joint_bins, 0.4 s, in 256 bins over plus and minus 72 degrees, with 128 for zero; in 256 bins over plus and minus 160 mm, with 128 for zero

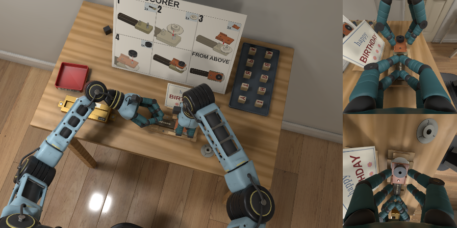R joints 74 7 -69 61 -107 94 37, 549 0 867, -3 13 -99, -97 -22 0, 31, tips 19 -24 131, 19 23 131, -19 23 131, -19 -23 131. L joints 32 27 -23 80 -88 77 -160, 542 93 855, 9 -88 -47, -99 -10 0, 0, tips 19 5 131, 19 -8 130, -19 -7 131, -19 6 130. Torso joints 631. Base. Camera 177 -91 1964, 33 12 -94, 35 -94 0

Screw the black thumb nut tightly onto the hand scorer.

134 124 120 119 135 135 37 71 128 128 128 128 128 128 128 128 128 128 128 128 128 128 128 128 128 128 128 1 128 128 128 128 128 128 128 128 128 128 128 128 128 128 128 128
